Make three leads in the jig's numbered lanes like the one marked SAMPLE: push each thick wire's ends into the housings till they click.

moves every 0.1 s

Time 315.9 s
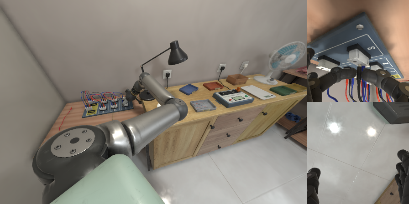C538 R620640205500600500429500571126t500425645i523574647m500574647r477574647e610534140 L442628412440577522464499407009t500515629i523420644m500489631r477420644e522575332 E545538

Lt500501500i500486492r500483490
L499498500t500499500i500487492r500485490
L498495500i500491493m500499499r500491493
L496492500501500499500i500492494m500500499r500494495
L495490499501500498500
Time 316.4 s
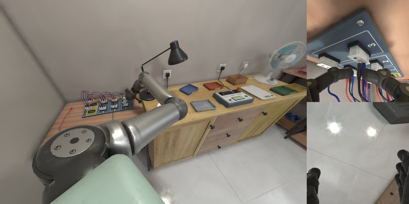C538 R620640205500600500429500571126t500425645i523574647m500574647r477574647e610534140 L442627412440577523463499407012t500516629i523402633m500486631r477400631e522574333 E545538

L496491499
L497495499500500499500
hold
L499499500i500499499
Lt500498500m500502500
Lt500495500m500505500
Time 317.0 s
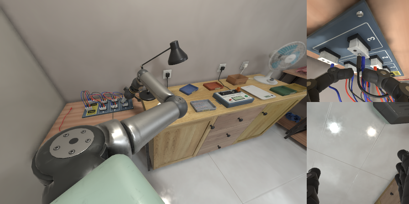C538 R620640205500600500429500571126t500425645i523574647m500574647r477574647e610534140 L441624412442578523463500407011t500515629i523398630m500486630r477398629e522573334 E545538

hold
Lt500496500m500505500
Lt500496500m500505500
Lt500496500m500505500
Lt500501500m500501500
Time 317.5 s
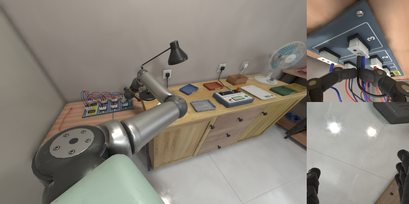C538 R620640205500600500429500571126t500425645i523574647m500574647r477574647e610534140 L441624412442578523463500407001t500511630i523399631m500492631r477398629e522573334 E545538

Lt500497497i500500499m500506496r500501501
L499501500t500496497i500501501m500507496r500502502
L499502500r500503502
L500504499i500500499r500503502
L501506499i500501500
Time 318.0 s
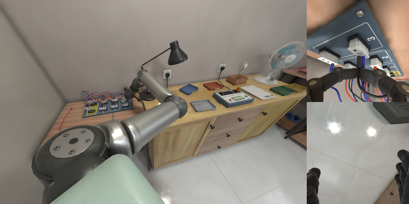C538 R620640205500600500429500571126t500425645i523574647m500574647r477574647e610534140 L441624412441578523463501407000t500511629i523401632m500493631r477401632e522573334 E545538

L500508499r500503503
L499510500i500502502
L498511501
L498511501r500499499
L498510500
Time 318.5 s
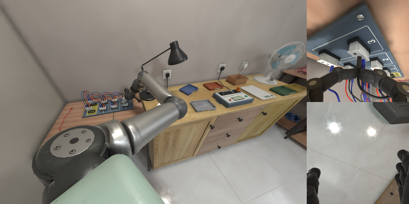C538 R620640205500600500429500571126t500425645i523574647m500574647r477574647e610534141 L441626413441577524463501407000t500511628i523403634m500492630r477403634e522574334 E545538

hold
L498510500
hold
hold
L499506500t500497500i500500499m500506498r500496497
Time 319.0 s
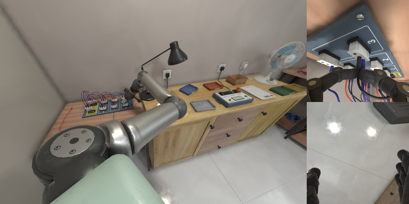C538 R620640205500600500429500571126t500425645i523574647m500574647r477574647e610534141 L441626413441577524463501407001t500511628i523404635m500492630r477404635e521574334 E545538

L500503500t500499500i500497498m500502499
L501503500t500504501i500494495m500495500r500496497
L504502498t500507501i500494495m500492500r500496496
L513498494t500507501m500491501
L521490490501498499500i500497497m500495501r500496497e514490487
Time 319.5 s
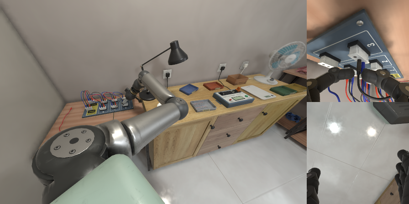C538 R620639205500600500429500571126t500425645i523574647m500574647r477574647e610534140 L443626411442578523463500407009t500515629i523400632m500487630r477401632e524573332 E545538

L521480486506488495500t500502500r500498498
L514473483511476491500i500496497r500496497
L504472484514466488500
L496475486515460486500i500498498r500499499
L492478487516456487500e488451513
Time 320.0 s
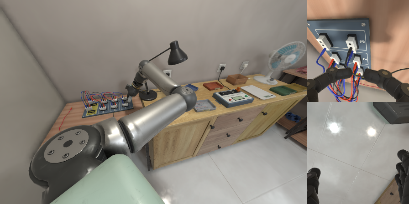C538 R620640205500600500429500571126t500425645i523574647m500574647r477574647e610534140 L450613403447584513512523403016t500518629i523397629m500484631r477398630e526557331 E545538

L491481487515455489500r500499499e487448510
L492482485515454490500e483452509
L491485485514454492500
L491488484512453494500
L491491483511453496500
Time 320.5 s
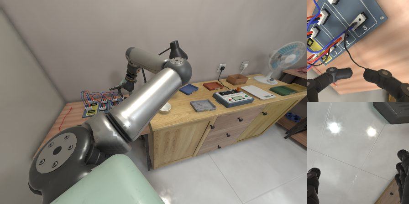C538 R620639205500600500429500571126t500425645i523574647m500574647r477574647e610534140 L446604395458591495583536457016t500518629i523397629m500484631r477399631e517534336 E545538

L490492482510452498500
L489494481509451499500e475470507
L489497481508451500500e473471506
L489499481506451502500e473475506
L489501481504452504500e473479506
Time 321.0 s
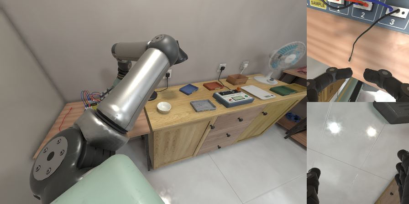C538 R620639205500600500429500571126t500425645i523574647m500574647r477574647e610534140 L442601385470593479586536537016t500518629i523397629m500484631r477399631e504519339 E545538

L489502481503452506500e472480505
L490504481502452508500
L490506482501452509500
L490509483500452511500
L490511483498453512500
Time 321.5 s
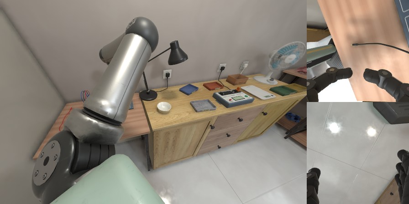C538 R620639205500600500429500571126t500425645i523574647m500574647r477574647e610534140 L436604374486591461509541591016t500518629i523397629m500484631r477399631e488509342 E545538

L491513485496454513500
L492515486495454515500
L493517487494455517500
L494518488493456518500
L494520489491456519500
